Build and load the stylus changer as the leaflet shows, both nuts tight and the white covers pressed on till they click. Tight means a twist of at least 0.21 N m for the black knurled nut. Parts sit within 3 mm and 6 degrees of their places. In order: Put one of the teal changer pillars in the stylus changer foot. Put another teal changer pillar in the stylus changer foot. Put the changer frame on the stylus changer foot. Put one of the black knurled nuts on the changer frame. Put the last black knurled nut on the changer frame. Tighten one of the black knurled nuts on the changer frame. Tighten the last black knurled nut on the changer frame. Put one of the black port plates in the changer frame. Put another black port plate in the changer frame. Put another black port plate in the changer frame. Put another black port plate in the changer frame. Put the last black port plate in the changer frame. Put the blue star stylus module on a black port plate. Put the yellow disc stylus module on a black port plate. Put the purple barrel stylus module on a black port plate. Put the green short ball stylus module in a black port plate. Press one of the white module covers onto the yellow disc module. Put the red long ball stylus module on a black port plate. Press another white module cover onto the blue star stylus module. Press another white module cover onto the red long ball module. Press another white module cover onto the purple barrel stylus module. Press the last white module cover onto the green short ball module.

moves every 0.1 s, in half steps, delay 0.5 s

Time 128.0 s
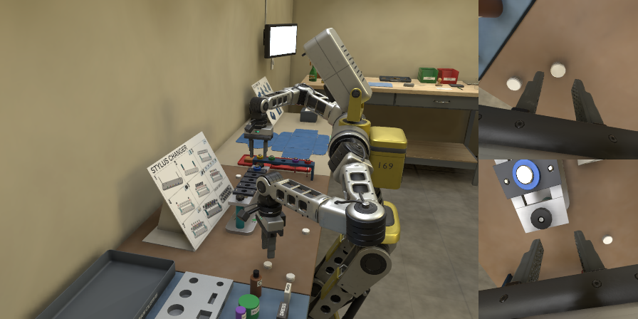C520 R522637635500600500404500528044e576584686 L523661494500600500475500597040e572606441

R509510597
R506516567
R503522534
R500516512
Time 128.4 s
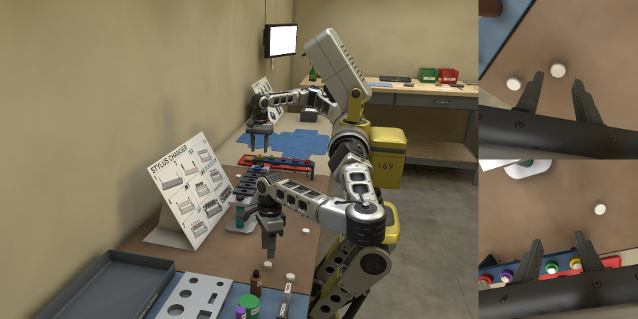C520 R524639658500600499404500527044e589587692 L523661494500600500475500597040e572606441

R501506503502500501500
hold
hold
hold
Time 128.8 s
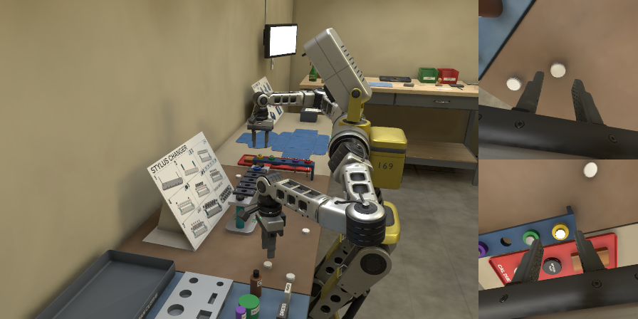C520 R526642676500600499404501527044e595590694 L523661494500600500475500597040e572606441

hold
R498520499
R498540499e496506500
R499548497e496506500
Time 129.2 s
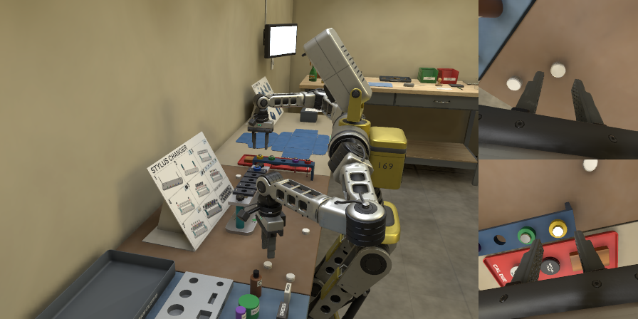C520 R526644677500600500404500527044e596590694 L523661494500600500475500597040e572606441

R500544500
R500532500
R500516500
hold
R500502500
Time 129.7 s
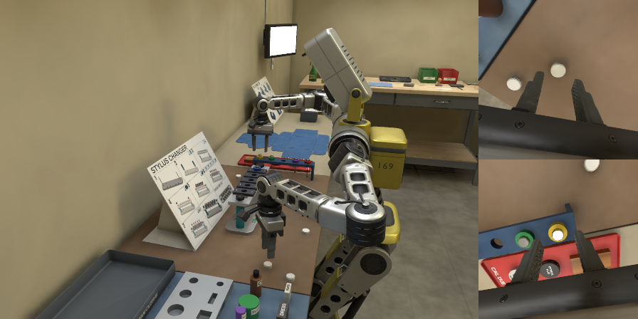C520 R526649676500600500404500527044e595591694 L523661494500600500475500597040e572606441

R500500500500498500460
R500500500500500500460
R500500500500500500470
hold
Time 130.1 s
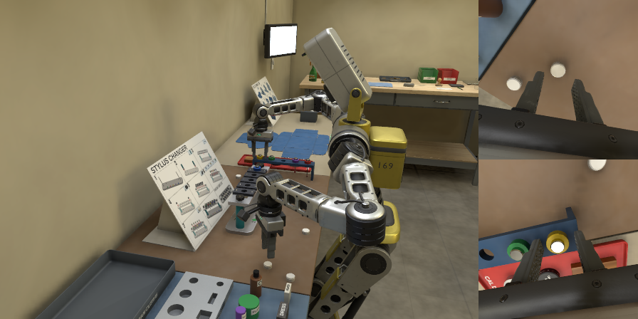C520 R525655676500600500404500527044e595593694 L523661494500600500475500597040e572606441

R500496500
R500482500
R500462500
R500432500
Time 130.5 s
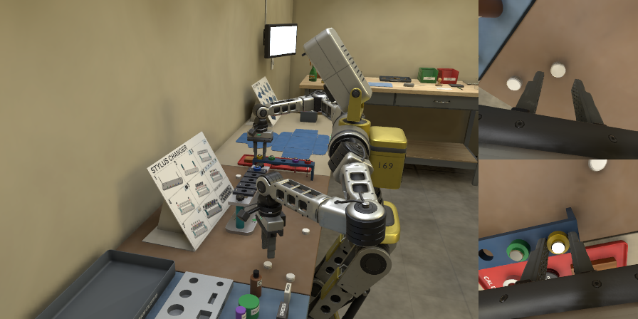C520 R525655676500600500404500527029e595593694 L523661494500600500475500597040e572606441

R498408492
R493414461
R491434427e466466486
R488452404e455466482
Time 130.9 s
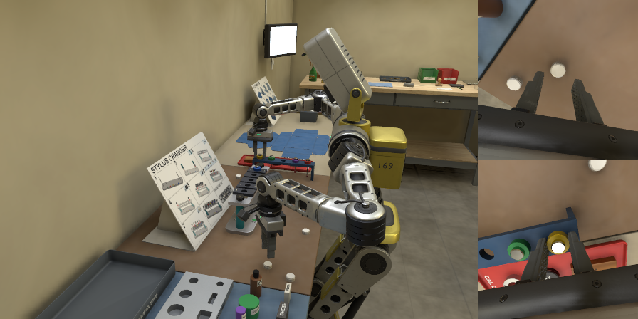C520 R525652676500600500404500527028e595592694 L523661494500600500475500597040e572606441

R486460396e446468477
R485464393498502499500
R485466393
R485472393
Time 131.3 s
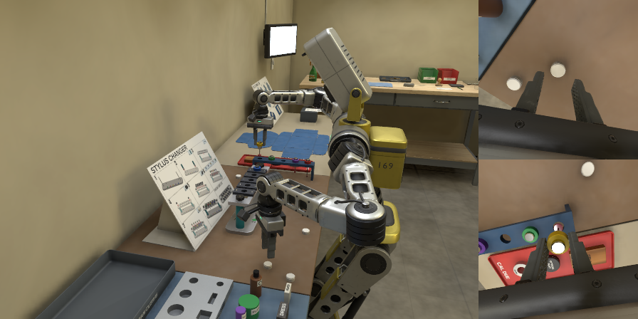C520 R525635671500600500404500527028e592586693 L523661494500600500475500597040e572606441

R485476393e437466453
R485480390
R486486388
R486492388
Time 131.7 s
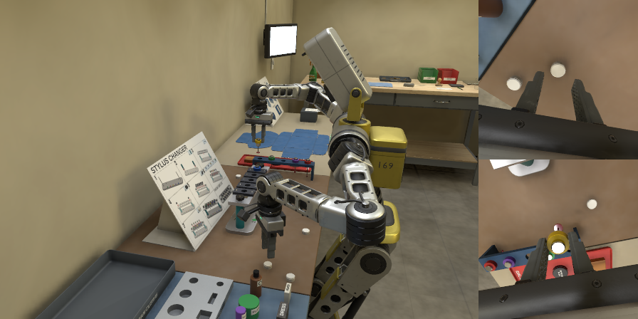C520 R522626649500600500404500528028e580580687 L523661494500600500475500597040e572606441

R485496390
R485502390500502500500e442482423
R486504388e447484418
R486506391e452490417
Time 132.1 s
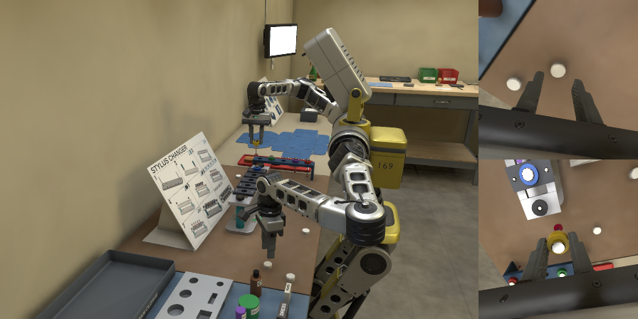C520 R518622625500600500404500528028e566574676 L523661494500600500475500597040e572606441

R486512400499500502500e459498421
R492524437
R497532475
R499522497
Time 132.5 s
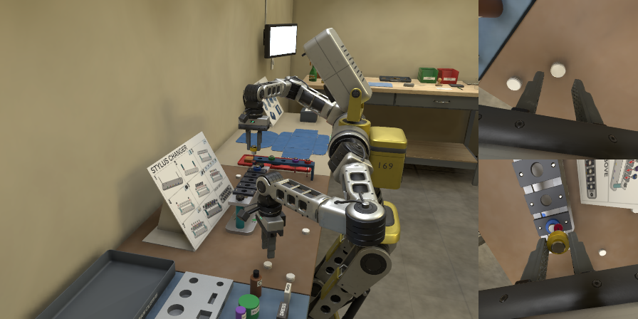C520 R515621601501600500404501528028e552570659 L523661494500600500475500597040e572606441

hold
hold
R500508500
R502518501
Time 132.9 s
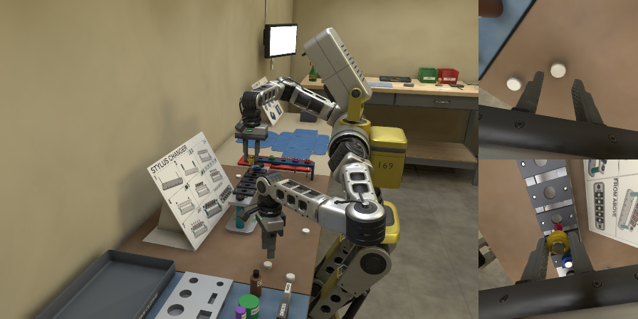C520 R513625584500600500404500529028e546571648 L523662494500600500475500597040e572606441

R502532501
R500540500
R500548500
R500548500
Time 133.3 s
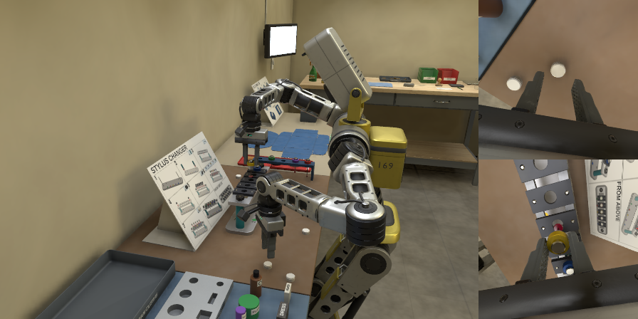C520 R513627584500600500404500529028e546572648 L523661494500600500475500597040e572606441

R500538500e497512501
R500526500499500502513
R500512500
hold
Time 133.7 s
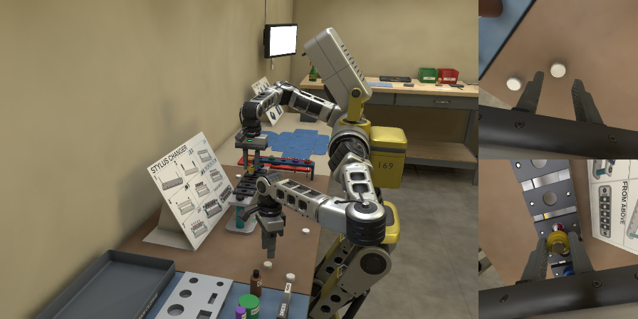C520 R513634584500600500404500529028e545576648 L523661494500600500475500597040e572606441

hold
R500498500
R500482500
R503466507
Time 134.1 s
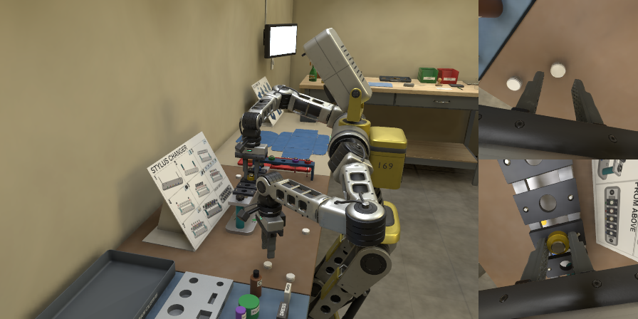C520 R513642584500600500404500529041e544578649 L523661494500600500475500597040e572606441

R521464534
R542470565
R555478587e554486584
R559482592501500498503e564490588
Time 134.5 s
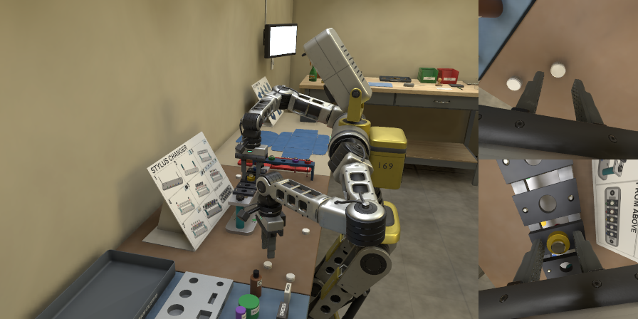C520 R513641584500600500404500529041e544578649 L523661494500600500475500597040e572606441

R561486596501498498500e573498589
R561488596e581506586
R563492597e589510580
R561498596e595518574
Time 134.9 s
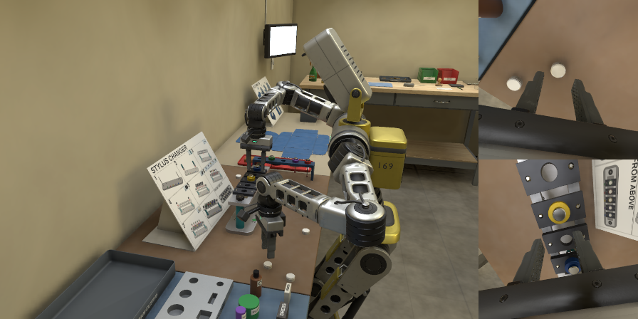C520 R520634596499600500404499529041e552575661 L523661494500600500475500597040e572606441

R561504596e603528569
R560508597e611532560
R562514598e618536548
R561520596501498498500
